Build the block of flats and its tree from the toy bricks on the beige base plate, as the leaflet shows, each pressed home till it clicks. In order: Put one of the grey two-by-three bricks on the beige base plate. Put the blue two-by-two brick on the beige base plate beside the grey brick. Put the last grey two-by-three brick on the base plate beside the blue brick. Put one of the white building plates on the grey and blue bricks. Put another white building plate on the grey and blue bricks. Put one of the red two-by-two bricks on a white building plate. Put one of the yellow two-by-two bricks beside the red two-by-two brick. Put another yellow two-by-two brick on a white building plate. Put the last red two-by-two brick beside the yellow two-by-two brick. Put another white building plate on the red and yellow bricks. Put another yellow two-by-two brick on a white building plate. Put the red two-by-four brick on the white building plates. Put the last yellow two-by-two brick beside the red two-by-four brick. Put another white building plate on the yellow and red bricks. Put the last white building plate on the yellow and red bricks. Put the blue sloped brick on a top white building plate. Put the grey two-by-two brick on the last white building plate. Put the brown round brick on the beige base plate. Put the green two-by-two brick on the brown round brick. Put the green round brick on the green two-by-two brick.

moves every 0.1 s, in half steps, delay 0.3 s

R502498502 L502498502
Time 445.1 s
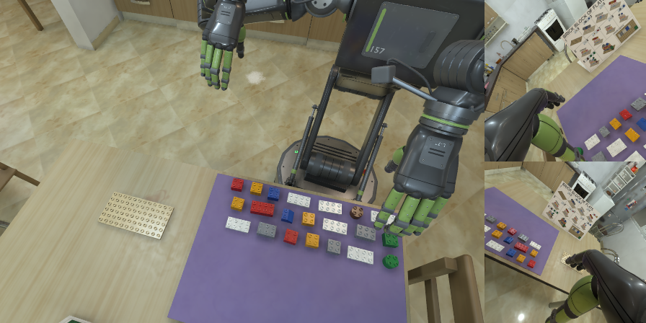C557 R492606384501600500464500407096t515488623i521606624m504606625r487607622l472604602e477612453 L562608302500600500536500593096t515512623i521394624m504394625r487393622l472396602e641593320

hold
Ri501500500r500489501l500498501
Ri502500500m501500500r500458494l502476507
Ri502500500m502500500r502437467l506446496
Rm502500500r503450448l507439468
Rl505462455
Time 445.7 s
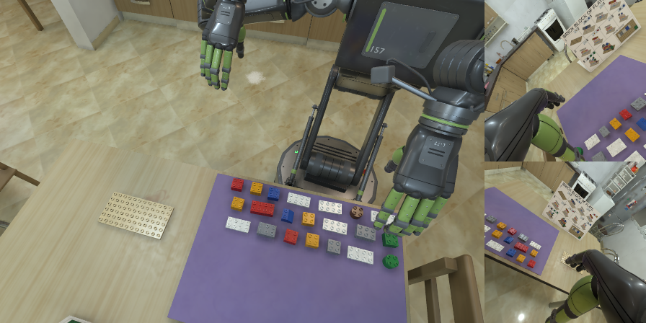C557 R492606384501600500464500407096t515488623i522605624m504606625r487599622l472602603e477613453 L562608302500600500536500593096t515512623i521394624m504394625r487393622l472396602e640593320

Rl501490465
Rl500501487
Rt500501500i500499500m500499500r500501495l500501494
Rt500512501i500485501m500488500 L512498501e510494499
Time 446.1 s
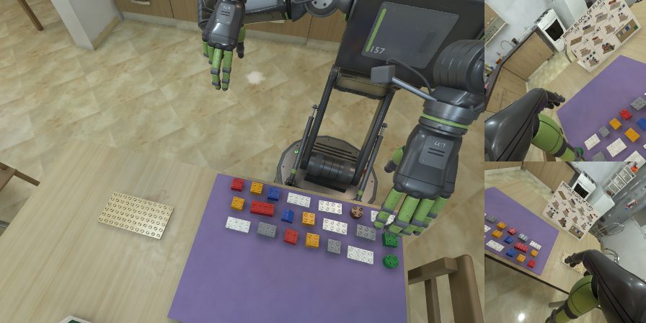C557 R492606384501600500464500407096t515488623i523606624m506606625r490539572l479537570e477613453 L562608302500600500536500593096t515512623i521394624m504394625r487393622l472396602e640593320

L524498499e526488495
Rt500514501i501487500m500488500 L546498499e546488495
Rt500512500i501489500m500488500 L570498496e564500495
Rt500513500i500488500m500488500 L590498495e586494498
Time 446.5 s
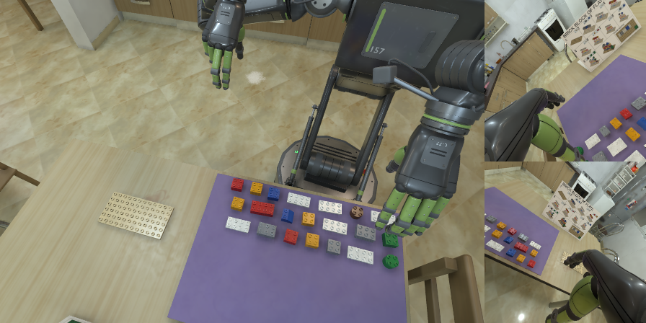C557 R492606384501600500464500407088t515495624i523596626m506599625r490540567l478539560e477613453 L564608302500600499536500593096t515512623i521394624m504394625r487393622l472396602e641592320

Rt500512500i500488500m500488500 L602496496e603486504
Rt500511500i500495500m500488500 L606496496
Rt500503500i500495500m500495500 L606498496
R502498500t500502500m500495500 L606498494
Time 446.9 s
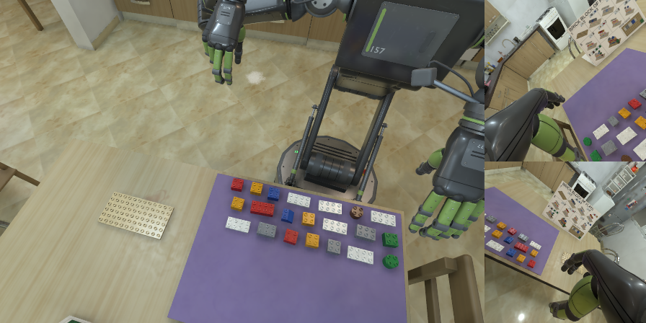C557 R492606384501600500464500407057t515511624i524580625m506584625r490540566l479539560e477613452 L579608301500600499536501593096t515512623i521394624m504394625r487393622l472396602e656591319

Rt500499500i500499500m500499500 L606498494
Rt500508499i500497500m500495499r500500499l500501499 L606498496
Rt500501500i500499500m500499500r500500499 L606498496
Rt500508499i500495499m500496499r500500499 L602498496
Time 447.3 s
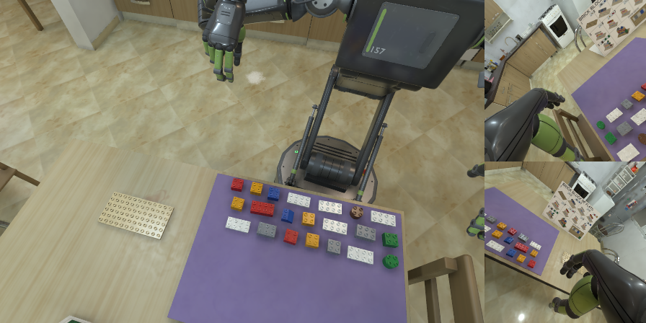C557 R492606384501600500464500407043t515517624i524574625m506575625r490540566l479539560e477613453 L603608300500600499536501593096t515512623i521394624m504394625r487393622l472396602e678592323

Rt500499500i500501500m500501500r500500501l501500501 L594498495e581498555
Rr500500501 L572498496
L548498498
L524500499
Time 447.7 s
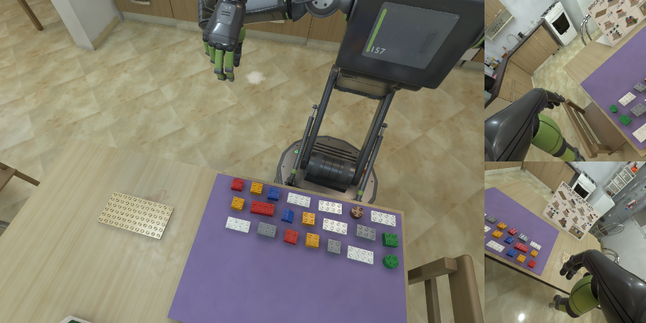C557 R492605384501600500464500407034t515522624i524571625m506572625r490540565l478540559e477613453 L625608298500600499536501593096t515512623i521394624m504394625r487393622l472396602e699594333

L508498499
hold
hold
hold
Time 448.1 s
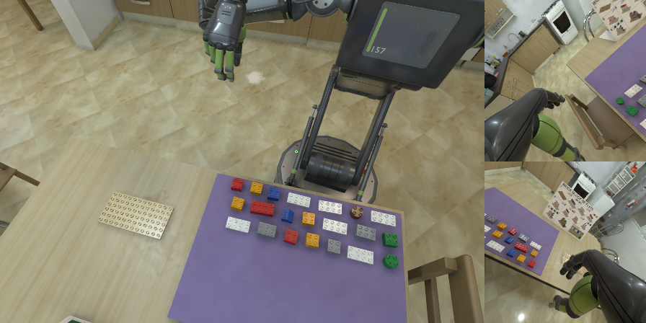C557 R492605384501600500464500407038t515520624i524574625m506573625r490540566l479539560e477613453 L634608298500600499536501593096t515512623i521394624m504394625r487393622l472396602e709593340

hold
R502496502
L502496502
hold
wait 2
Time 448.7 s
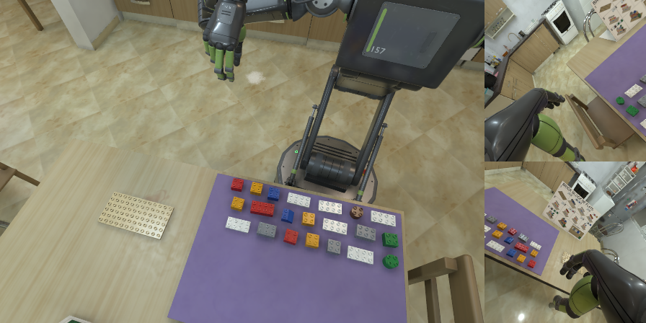C557 R492605384501600500464500407038t515520624i524574625m506573625r490540566l479539560e477612453 L634608298501600499536500593096t515512623i521394624m504394625r487393622l472396602e709593340

B501496506
B503484520
L496498502 B505470538
L486496504500500500500 B507459552
L486496504 B509453559
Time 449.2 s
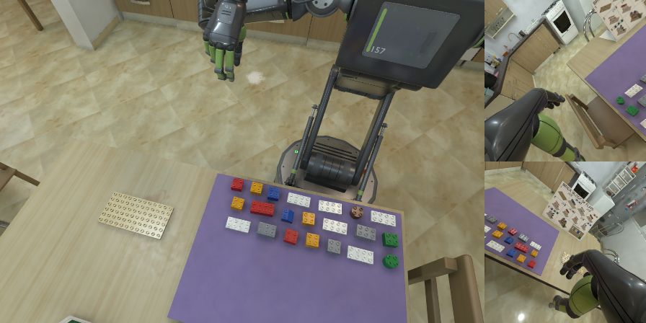C557 R492605383500600500465500406038t515520624i524574625m506573625r490540566l479539560e476612452 L635607298500600499535500594096t515512623i521394624m504394625r487393622l472396602e709593341

B509454558
B508461550
B505472535
B502487517
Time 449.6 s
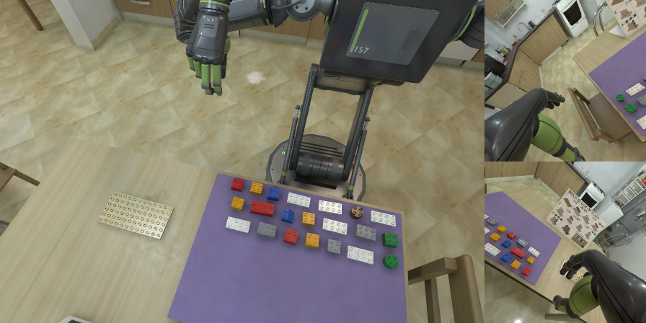C557 R483605370501600500478500402038t515520624i524574625m506573625r490540566l479539560e458613435 L636607307500600499522501598096t515512623i521394624m504394625r487393622l472396602e703593359

R510492503
hold
hold
hold
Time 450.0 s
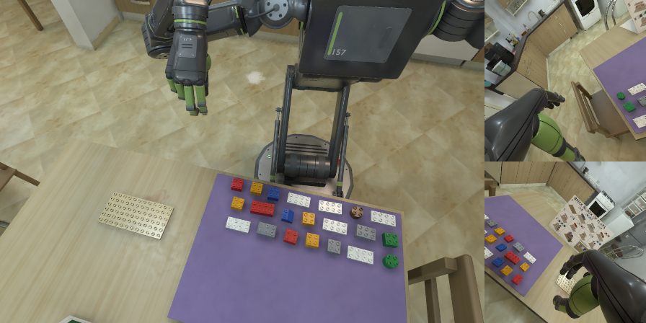C557 R477606358501600500489500401039t515520624i524574625m506573625r490540566l479539560e445611421 L636607312500600500511500599096t515512623i521394624m504394625r487393622l472396602e698593373

hold
hold
hold
hold
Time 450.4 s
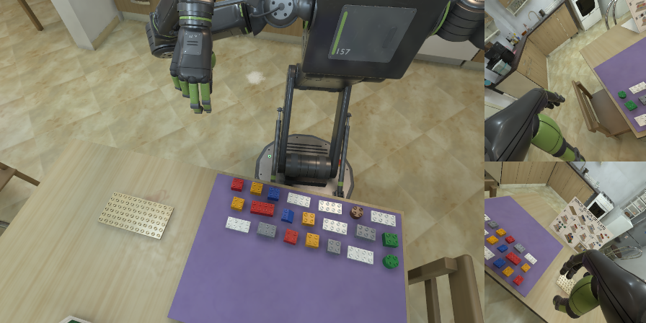C557 R479605359500600500489500401039t515520624i524574625m506573625r490540566l479539560e445612421 L638608312500600500511500599096t515512623i521394624m504394625r487393622l472396602e698593372

hold
R502500500
R506502499501500494500
R516506498503500488500
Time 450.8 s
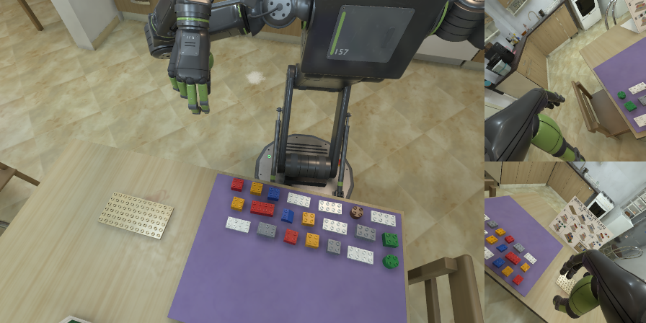C557 R478605359501600500489500401039t515520624i524574625m506573625r490540566l479539560e445612421 L637607312500600500511500599096t515512623i521394624m504394625r487393622l472396602e698593372

R526510495504498481500
R536512494507498475500e502506498
R543514491510500469500e500504500
R551516492513500460500e504510496
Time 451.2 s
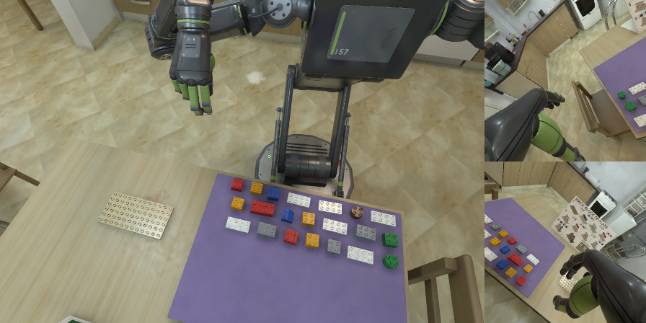C557 R480606358505600501489501401039t515520624i524574625m506573625r490540566l479539560e446613421 L637607312500600500511500599096t515512623i521394624m504394625r487393622l472396602e698593372

R560516493519500454500e505518491
R568512494524502447500e507518489
R574506495529506440500e507520491
R576500497534508434500e509526493
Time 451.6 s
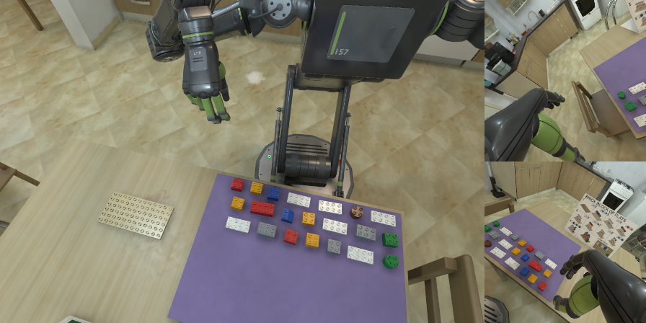C557 R490609356529595508492511401039t515520624i524574625m506573625r490540566l479539560e446615420 L637608312500600500511500599096t515512623i521394624m504394625r487393622l472396602e698593372

R576490497542512431500e511526489
R576480495554514425500e511524489
R569472490563514422500e513526488
R560466481573516421500e514528486
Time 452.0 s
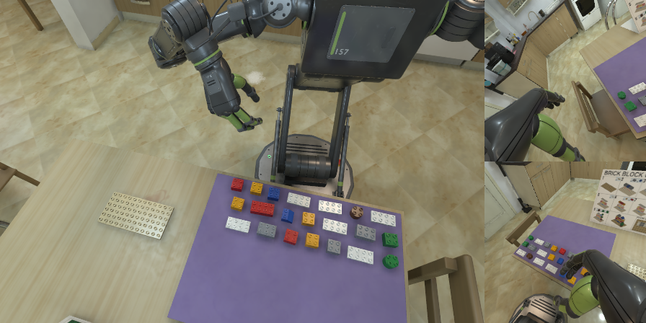C557 R507610356567570525499535406039t515520624i524574625m506573625r490540566l479539560e448619418 L637608312500600500511500599096t515512623i521394624m504394625r487393622l472396602e698593372

R549460468583516420500e515528488
R537460453595516418500e517530488
R521468437605516419500e517530490
R509482420615514420500e517530490
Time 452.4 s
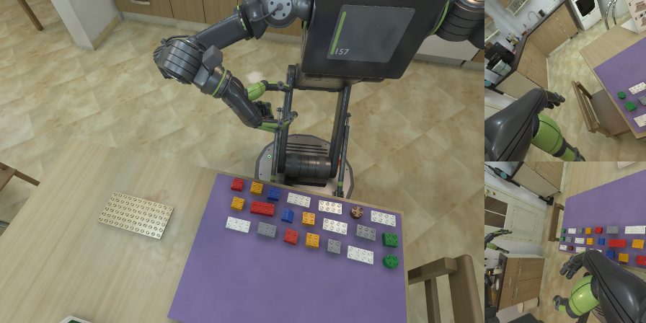C557 R523602353594506534521569431039t515520624i524574625m506573625r490540566l479539560e450624415 L637607312500600500511500599096t515512623i521394624m504394625r487393622l472396602e698593372

R497502406622510421500e519530488
R492526394626506423500e521528488
R489554391630504426500e519526490
R491580392631504428500e517522490
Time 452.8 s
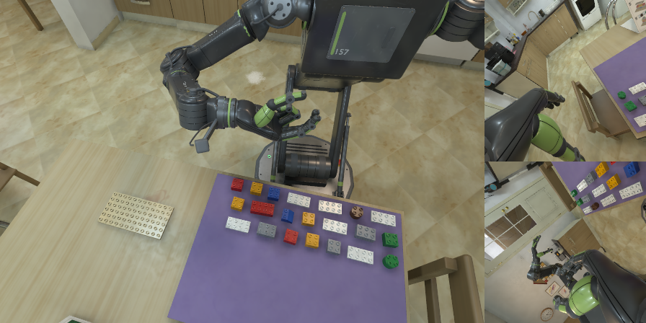C557 R528592337575434498565575488039t515520624i524574625m506573625r490540566l479539560e454631412 L637608312500600500511500599096t515512623i521394624m504394625r487393622l472396602e698593372

R496602400631506430500e517520488
R502612415625506433500e514514486
R508616435618508438500e512508484
R511608452607512447500e510504483
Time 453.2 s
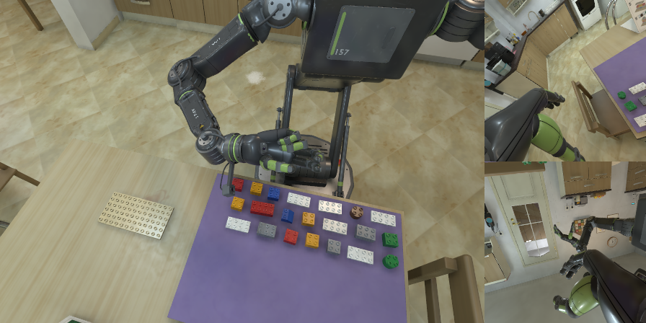C557 R523607307529448420594501533039t515520624i524574625m506573625r490540566l479539560e459638408 L637608312500600500511500599096t515512623i521394624m504394625r487393622l472396602e698593372

R510592469595516455500
R510578479586520460500
R507562489576522465500
R504548498567524472500e501488476
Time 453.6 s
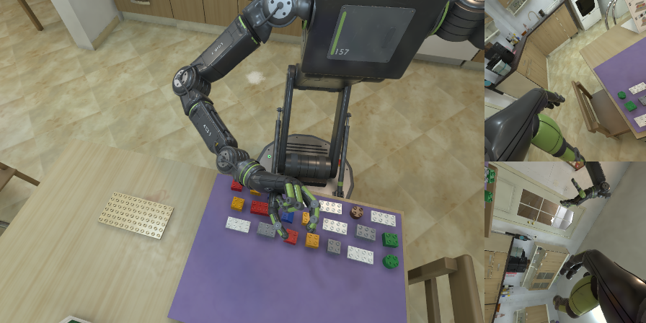C557 R524632292515511402584446507039t515520624i524574625m506573625r490540566l479539560e461639405 L637608312500600500511500599096t515512623i521394624m504394625r487393622l472396602e698593372

R500536502562528477500e499484474
R495526507556530479500e501484474
R493520513550530482500e501484476
R490516517545532487500e499482476
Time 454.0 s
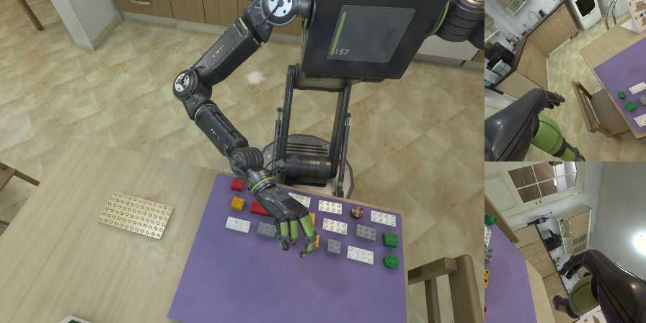C557 R526650290512562422563435458039t515520624i524574625m506573625r490540566l479539560e462638400 L637608312500600500511500599096t515512623i521394624m504394625r487393622l472396602e698593372

R488512520541532489500e499482476
R487510524539532489500e501482478
R487508526535534492500e501482478
R485504528532534494500e502482480
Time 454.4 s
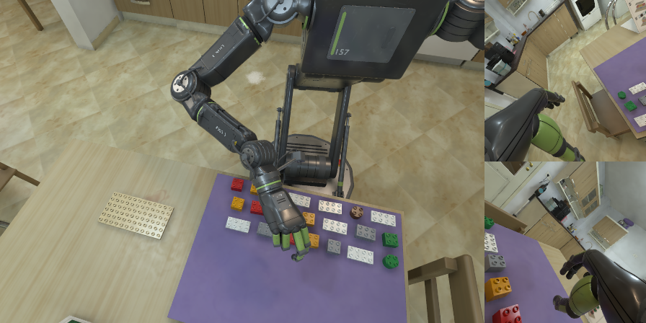C557 R525656293508586449540451423039t515520624i524574625m506573625r490540566l479539560e462634395 L637608312500600500511500599096t515512623i521394624m504394625r487393622l472396602e698593372

R483502528528532497500e502484482
R483498528526530497500e502484482
R483498528522528499500e500486484
R483496526518526502500e500486486
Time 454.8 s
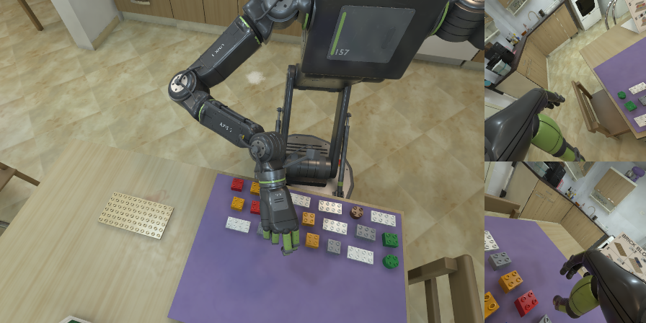C557 R522659299505596473515472405039t515520624i524574625m506573625r490540566l479539560e462630390 L637608312500600500511500599096t515512623i521394624m504394625r487393622l472396602e698593372

R485494524516524502500e501488488
R486492522514520500500e503488488
R486494522510518501500e501490492
R488494518508516503500e501492492
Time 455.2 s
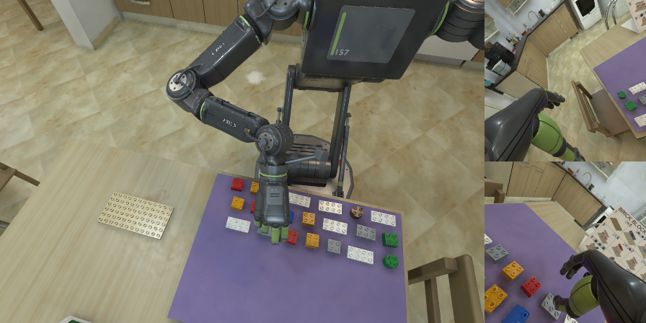C557 R518659306503599489493489401039t515520624i524574625m506573625r490540566l479539560e462627387 L637608312500600500511500599096t515512623i521394624m504394625r487393622l472396602e698593372

R490494515506512503500e503494492
R493494511506510501500e501494494
R495496509504506502500
hold
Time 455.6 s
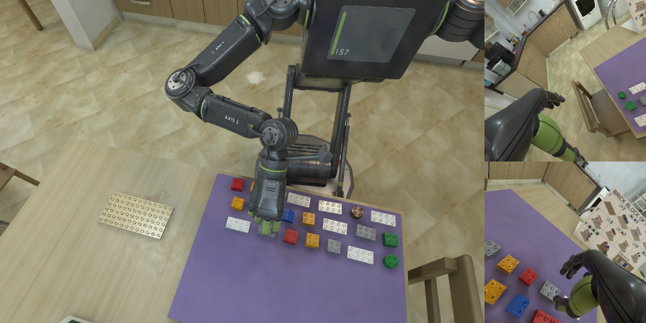C557 R515658311501600498478498403039t515520624i524574625m506573625r490540566l479539560e462625385 L637608312500600500511500599096t515512623i521394624m504394625r487393622l472396602e698593373

R498498502500502500500
hold
hold
hold
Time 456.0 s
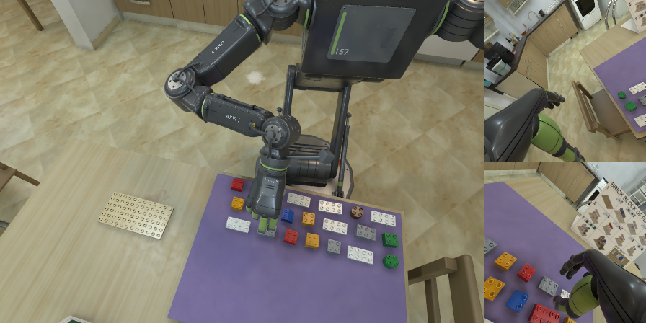C557 R515658312500600500474500403039t515520624i524574625m506573625r490540566l479539560e463624385 L637608312500600500511500599096t515512623i521394624m504394625r487393622l472396602e698593373

hold
R500504500
R500512500
R500524498
R499534494
R499544492
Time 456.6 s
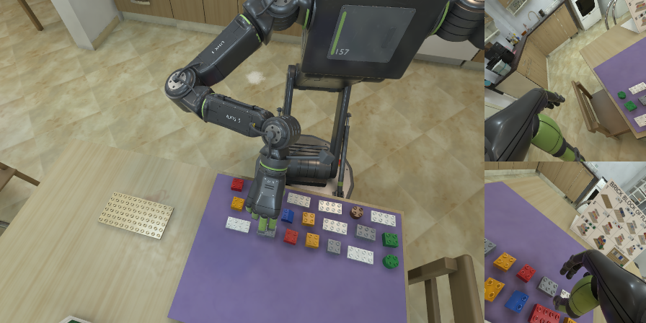C557 R515658312500600500473500404039t515520624i524574625m506573625r490540566l479539560e463624384 L637608312500600500511500599096t515512623i521394624m504394625r487393622l472396602e698593373

R497552492498500500500
R498548496
R500540500t500505500i500494500m500495500
R500526500t500503500i500498500m500499500
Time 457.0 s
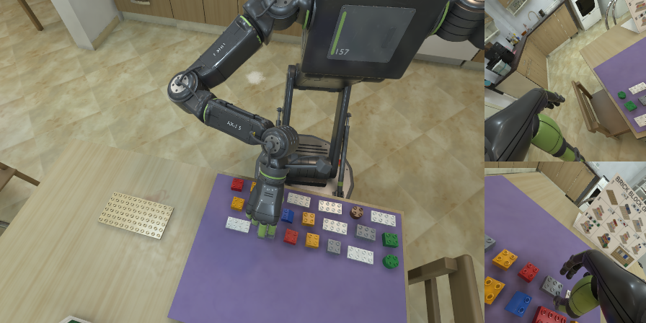C557 R514666310500600500473500404039t515520624i524574625m506573625r490540566l479539560e464627385 L637608312500600500511500599096t515512623i521394624m504394625r487393622l472396602e698593373

R500514500t501517496i499492498m500493498r500500498l500500498
Rt503532490i498485496m500485495r500500497l500500497
R500500502t505540482i498479493m499480492r500500497
R498500502r500500497l501500497
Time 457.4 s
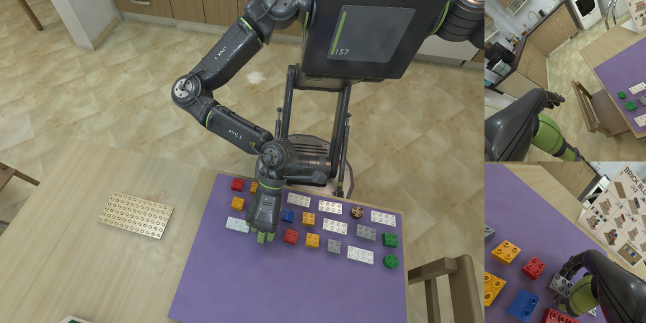C557 R514675309500600500473500404032t515523624i524570625m506571625r490540566l479539560e465631387 L637608312500600500511500599096t515512623i521394624m504394625r487393622l472396602e698593373

Rt505539482i498478493m499480492r500500497
Ri497478493r500500497l500500498
R498498502r500500497l500500498
R496488502t504537482i497479493m500481492l500500498
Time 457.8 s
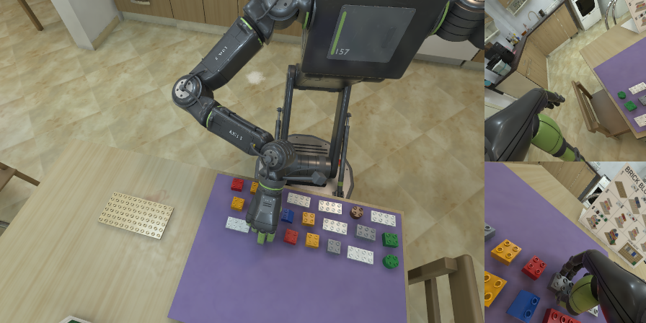C557 R514676309500600499473499404025t515528623i524568625m505569624r490540563l479540557e465631387 L637608312500600500511500599096t515512623i521394624m504394625r487393622l472396602e698593373

R490476503t504535484i498480494m500482493r500501497l500501498
R462468504t503534485i498481494m500483493l500501498
R432468508t503532487i498482495m499484494e457462531
R409480511t503531488i498483495r499501499l500501499
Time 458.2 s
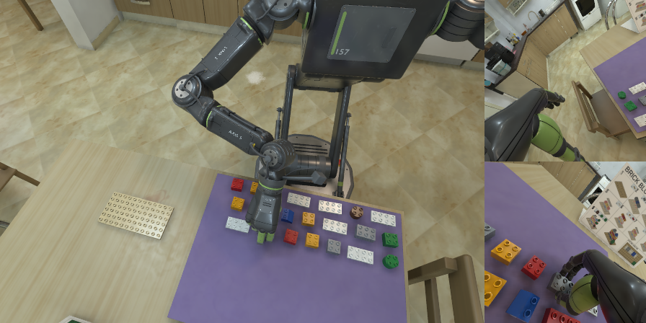C557 R514675309500600500473500404025t515528624i523568625m506568624r491540559l479540554e465631387 L637608312500600500511500599096t515512623i521394624m504394625r487393622l472396602e698593373

R395492512t503529488m499485494r499501499l500501499
R391498513502500500500t503528489i498484495
R391498513m500486495r500501499
R393496513
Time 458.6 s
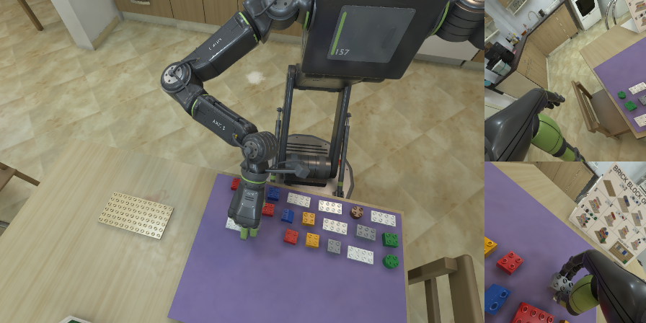C557 R501669311500600499473499404026t515528624i524568625m506569625r490541557l479541552e457624394 L637608312500600500511500599096t515512623i521394624m504394625r487393622l472396602e698593373

R393496513r500502499
R391496513500500500500
R393498515
R393498513500500500500
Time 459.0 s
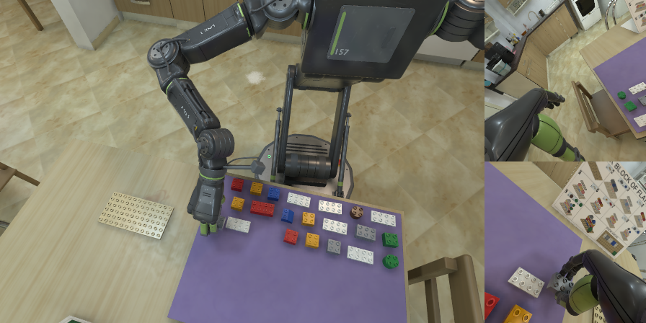C557 R477669313500600500473500404026t515528624i524568625m506569625r490542556l478542551e449616406 L637608312500600500511500599096t515512623i521394624m504394625r487393622l472396602e698593373

R393496511
R393496513500500500500
R393496513
R395496512
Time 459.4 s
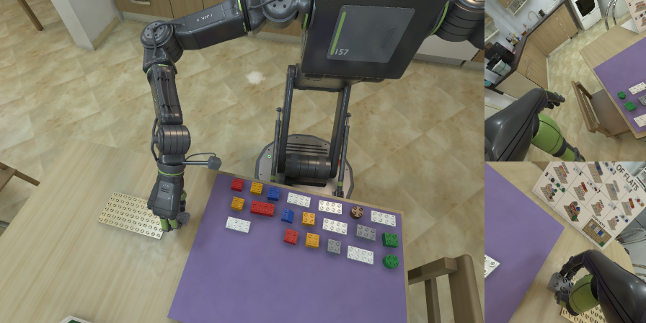C557 R453669316500600500474500404026t515528624i524568625m506569625r490543556l478542551e445610414 L637607312500600500511500599096t515512623i521394624m504394625r487393622l472396602e698593372

R401496512
R423500509
R446504506
R472506503
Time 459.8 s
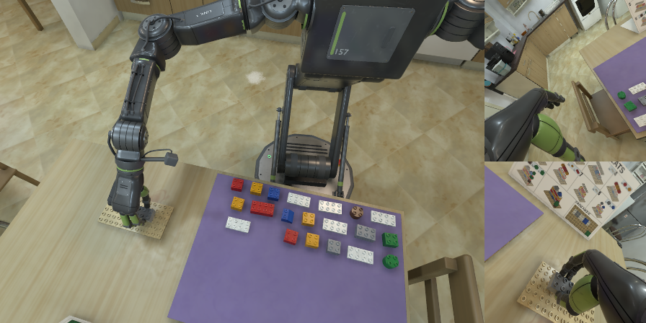C557 R429668318500600499473500404026t515528624i524568625m506569625r490543556l478542551e445608416 L637608312500600500511500599096t515512623i521394624m504394625r487393622l472396602e698593372

R492504503
R500502502
R500498502502500500500
hold
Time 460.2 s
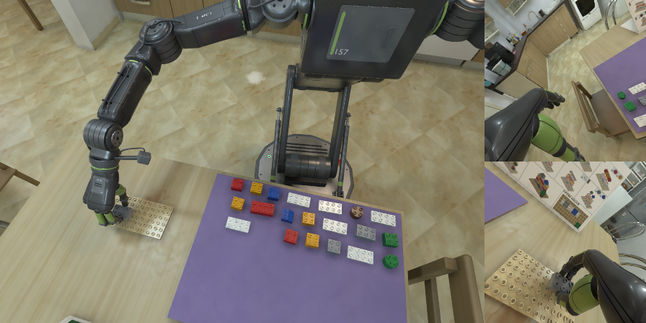C557 R416670320500600499473499404026t515528624i524568625m506569625r490543556l478542551e445609414 L637608312500600500511500599096t515512623i521394624m504394625r487393622l472396602e698593372

hold
hold
hold
hold
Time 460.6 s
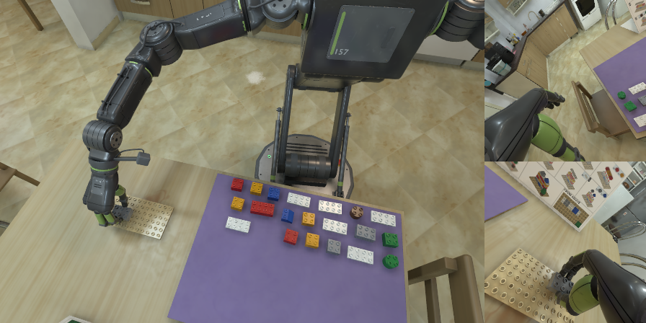C557 R415670320501600500473500404026t515528624i524568625m506569625r490543556l478542551e446610413 L637607312500600500511500599096t515512623i521394624m504394625r487393622l472396602e698593372

R502496502
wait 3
R500508502496502502500e498494504
R498518502492504503500
R500516502
R502510502
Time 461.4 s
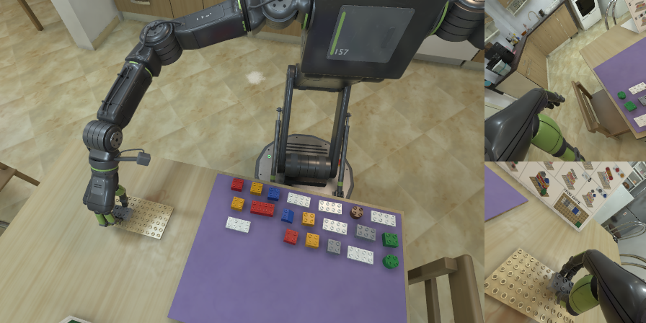C557 R416670320500600500473500404026t515528624i524568625m506569625r490543556l478542551e446610413 L637608312500600500511500599096t515512623i521394624m504394625r487393622l472396602e698593372

R502502500498500500500
R502500502
hold
R504498504t503528490m499485494
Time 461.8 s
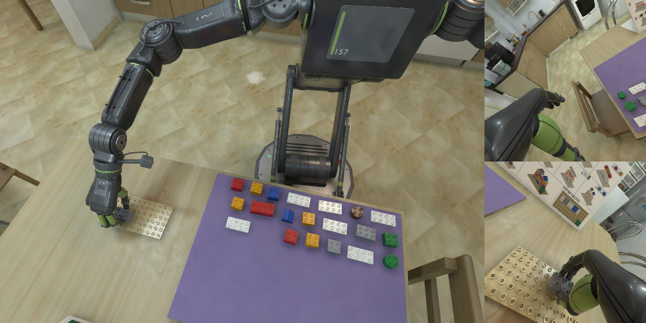C557 R415674319499600497472497404026t515528624i524568625m506569625r490543556l478542551e446610414 L637607312500600500511500599096t515512623i521394624m504394625r487393622l472396602e698593372

R504498502
R500498498
R498498498
R498498502
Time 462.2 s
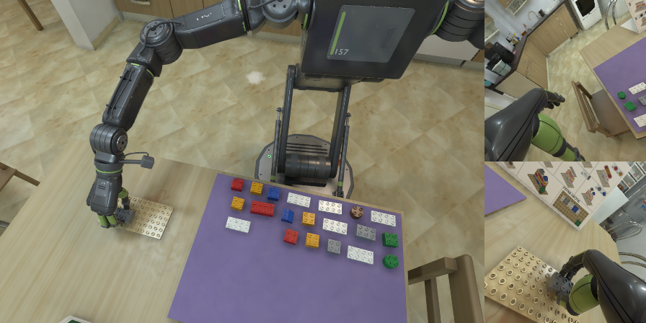C557 R415674320499600496472496404026t515528624i524568625m506569625r490543556l478542551e445610415 L637608312500600500511500599096t515512623i521394624m504394625r487393622l472396602e698593372

Rt503530488i498484495m500485494
R502502504
R502508502
R502514502502500500500t503532487i498483494m499484493
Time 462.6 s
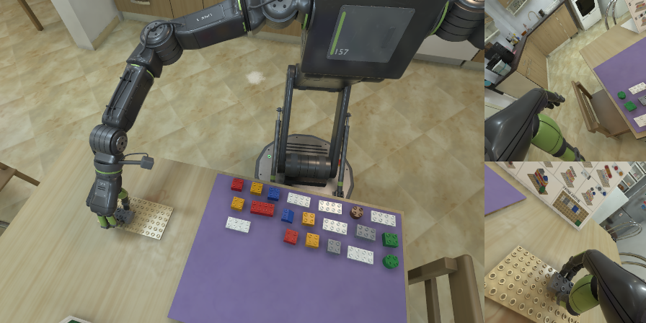C557 R415674319499600496472496404026t515527624i524568625m506568625r490543556l478542551e446610414 L637608312500600500511500599096t515512623i521394624m504394625r487393622l472396602e698593372

R502522504
R502526504t504533487
R502526504504500500500t504535485i498482494m500484493
Rt504536484m500483493
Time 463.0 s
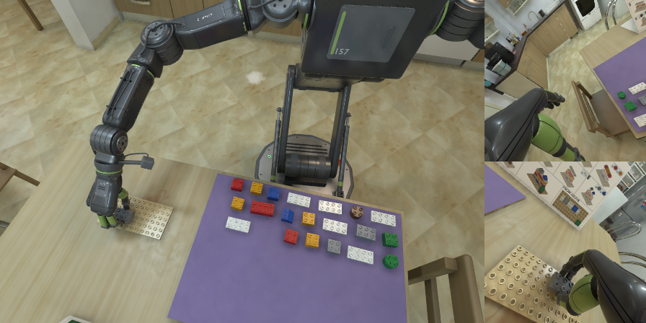C557 R415675319499600496471496404025t515527624i524568625m506568624r490543556l478542551e446610414 L637607312500600499511501599096t515512623i521394624m504394625r487393622l472396602e698593372

Ri498481494
Rt504537484m499482493
hold
R504526504500498500500
R504528504498498500500t504536484m498483493
